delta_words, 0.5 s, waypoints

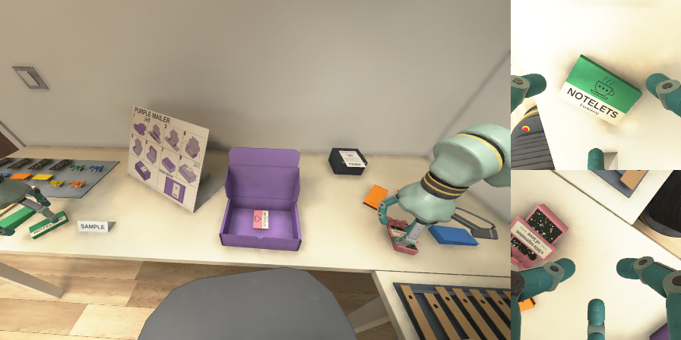R 366 399 235, 0 100 0, -100 0 0, 45, tips 0 -31 146, 26 15 147, -26 16 147. L -690 462 313, 0 100 0, -40 0 92, 102, tips 0 60 147, 51 -30 147, -51 -30 147. Base. Head -7 40. Camera 515, 0 65 76, 100 0 0

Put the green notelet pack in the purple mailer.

R right 0 tipaway 0 close 1t500500500i500500500m499499499 L left 2 down 14 near 3 cw 2 close 21t500487500i490506500m511506500 B500500500
